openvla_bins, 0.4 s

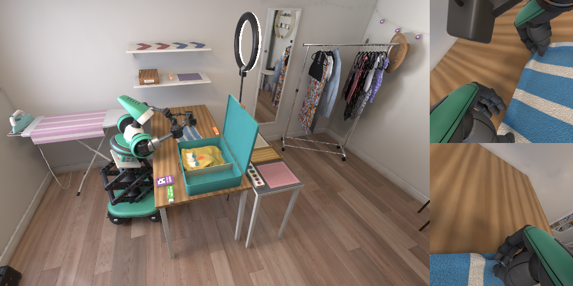R -254 -185 2142, -3 82 57, 19 -55 81, 4, tips 15 39 124, 21 58 125, 5 58 125, -13 58 122, -30 59 111. L -419 -169 2078, 0 89 46, -26 45 -85, 39, tips 15 -20 124, 21 -74 126, 4 -74 126, -13 -74 121, -28 -76 109. Base. Camera 1895, 2 -82 -58

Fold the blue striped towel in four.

129 125 131 128 128 128 109 128 120 129 128 134 128 127 133 128 128 129 126 128 133 127 128 128 128 128 128 128 104 128 128 128 128 128 128 128 128 128 128 128 128 128 128 128 128 128 128
